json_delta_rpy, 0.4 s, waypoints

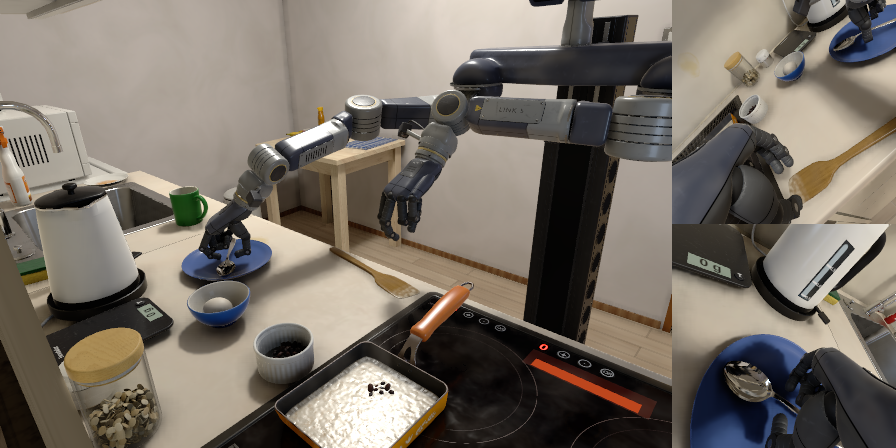R 728 -433 13, -3 -2 -100, 78 -62 -1, 16, tips 17 25 106, 17 68 108, 6 44 71, -10 41 64, -21 39 58. L 529 -100 108, 0 0 -100, -99 17 0, 32, tips 15 -23 124, 24 -70 126, 6 -70 125, -10 -40 66, -21 -39 59. Camera 1151 387 447, -63 -68 -38, -72 69 -6

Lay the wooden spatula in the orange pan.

{"right": {"position": {"x": 0.4, "y": 1.3, "z": 0.7}, "rotation": {"roll": 0.3, "pitch": 0.0, "yaw": -0.6}, "thumb": {"thumb_x": 0.0, "thumb_y": 0.1, "thumb_z": 0.0}, "index": {"index_x": -0.2, "index_y": 0.5, "index_z": 0.4}, "middle": {"middle_x": 0.0, "middle_y": 0.1, "middle_z": 3.1}, "ring": {"ring_x": 0.0, "ring_y": -1.0, "ring_z": 2.0}, "little": {"little_x": -0.5, "little_y": 0.6, "little_z": 1.2}}, "left": {"position": {"x": 0.1, "y": -0.1, "z": -0.2}, "thumb": {"thumb_x": -0.1, "thumb_y": -0.2, "thumb_z": 0.0}, "index": {"index_x": 0.2, "index_y": -0.2, "index_z": -0.1}, "middle": {"middle_x": 0.0, "middle_y": -0.1, "middle_z": 0.0}, "ring": {"ring_x": 0.0, "ring_y": 0.0, "ring_z": -0.9}, "little": {"little_x": 0.2, "little_y": 0.1, "little_z": 0.0}}}
